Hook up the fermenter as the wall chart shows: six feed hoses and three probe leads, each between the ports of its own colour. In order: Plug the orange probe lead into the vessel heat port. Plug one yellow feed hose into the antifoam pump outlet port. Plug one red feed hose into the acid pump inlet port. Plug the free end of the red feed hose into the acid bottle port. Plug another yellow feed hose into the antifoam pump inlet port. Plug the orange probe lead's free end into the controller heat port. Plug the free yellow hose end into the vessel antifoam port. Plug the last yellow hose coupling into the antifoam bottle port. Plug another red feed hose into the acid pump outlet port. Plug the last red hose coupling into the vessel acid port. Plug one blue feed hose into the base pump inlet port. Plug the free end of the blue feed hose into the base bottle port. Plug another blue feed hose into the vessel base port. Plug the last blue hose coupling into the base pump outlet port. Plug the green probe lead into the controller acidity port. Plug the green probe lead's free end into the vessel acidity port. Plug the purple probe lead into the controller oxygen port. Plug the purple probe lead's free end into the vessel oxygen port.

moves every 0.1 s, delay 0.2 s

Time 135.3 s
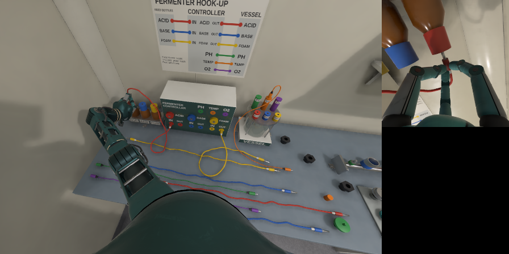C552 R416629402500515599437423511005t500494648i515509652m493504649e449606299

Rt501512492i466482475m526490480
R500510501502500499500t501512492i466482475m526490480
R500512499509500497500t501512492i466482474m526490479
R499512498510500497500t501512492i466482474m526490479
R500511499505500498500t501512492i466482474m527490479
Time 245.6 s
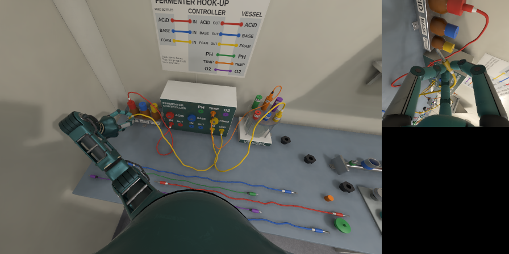C552 R429629364550539577538410521006t500493649i517510652m494503649e451619285

R514488505502489486500
R515487504502489485500
R515486503502488485500
R516485504501488486500
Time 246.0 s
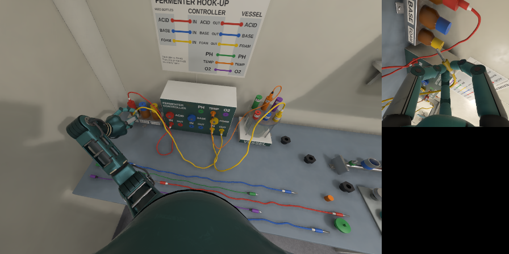C552 R435623367542526587514404522006t500493649i517510652m494503649e455624283

R517484506501489486500
R517485510501488486500
R516487515501488486500
R514489522502488487500
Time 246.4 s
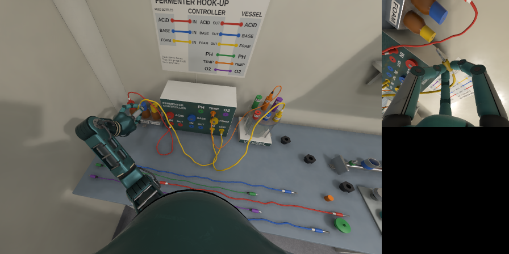C552 R441616370530517594489403521006t500493649i517510652m494503649e460628282

R513492528503487487500
R511498535503487487500
R510503539503487488500
R508506537503489490500
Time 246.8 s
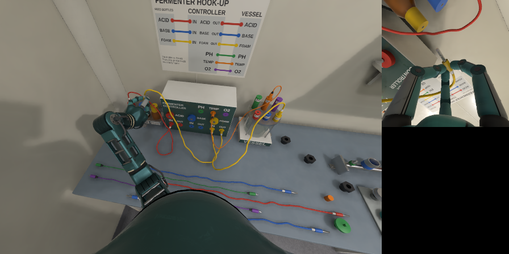C552 R447612380514509599466407513006t500493649i517510652m494503649e466630284

R507509529503491493500
R503512516
R501515504500498499500
R499515500
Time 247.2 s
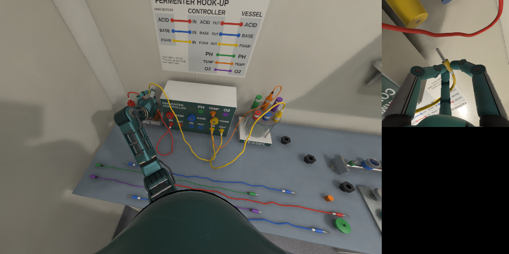C552 R450615395500504600453412504006t500493649i517510652m494503649e471629288

R499514500
R500512500
R500510500
R500505500
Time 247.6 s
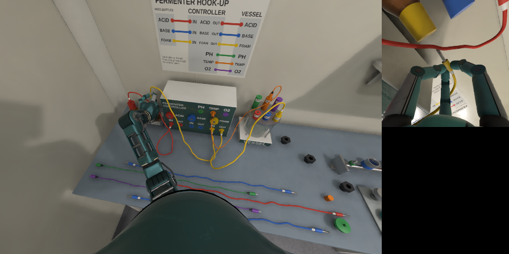C552 R450621395499504600453412503006t500493649i517510652m494503649e473631287

hold
hold
R500500500
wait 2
R500502501498500498500
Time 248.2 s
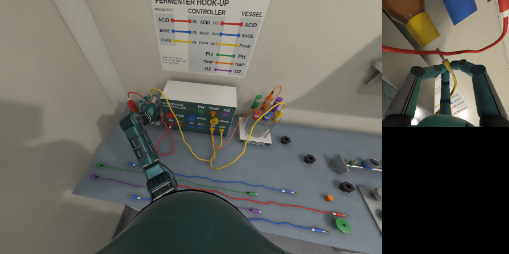C552 R450623395499504600453412503006t500493649i517510652m494503649e474632286

R499504502496500496500
R499505501
R499506500499500499500
R500506499
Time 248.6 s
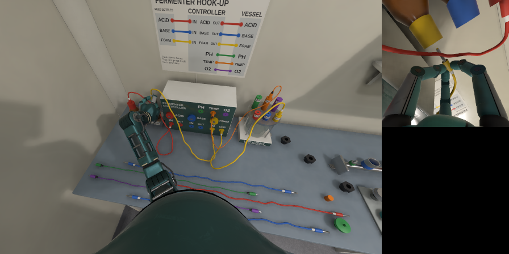C552 R450625396499508600450414506006t500493649i517510652m494503649e473631287

R500505499
R500505500
R500504500
hold
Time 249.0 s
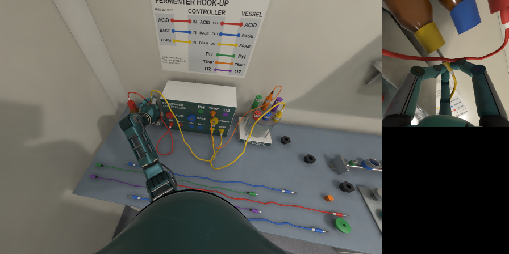C552 R450627395499508600450414507006t500493649i517510652m494503649e473631287

R500501500
hold
hold
R500503500t500516490i471483480m522487483
R500507500t500518488i469482478m524486480
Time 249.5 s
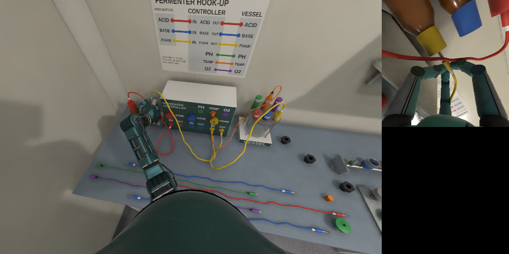C552 R450628395499508600450414507006t500493649i517510652m494503649e473632286

R500509500i468482477
R500509500
hold
R500507501
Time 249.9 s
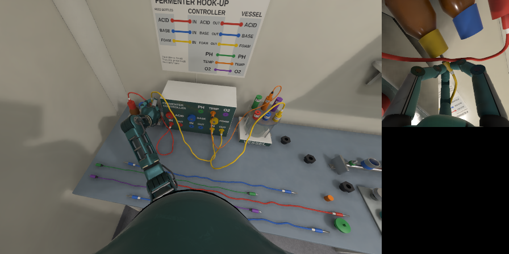C552 R450630396500507600450414506005t500494649i517510652m494503649e474632286

R500507501
hold
hold
R500508500t500524482i462478467m531482469
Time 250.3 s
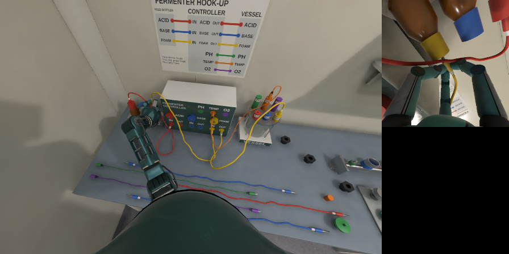C552 R450631396499507600450414506005t500494649i517510652m494503649e474632286

R500513500t500525481i460477465m533481467
R500517500t500525480i460477464
R500519499
R501519501t500525481
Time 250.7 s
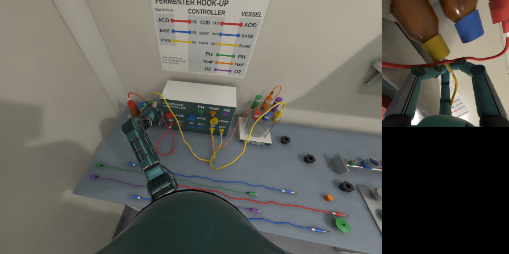C552 R450631396500507600450413506005t500494648i517510652m494503649e474633286

R501518503
R500515503
R499512502
R498511502
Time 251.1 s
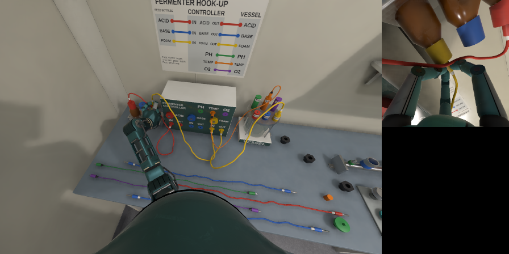C552 R450634396499506600451413505004t500495648i517510652m494503649e474633286

hold
hold
R499506501t500521484i463479470m530483472
R500501500t500520486i465480473m528484475
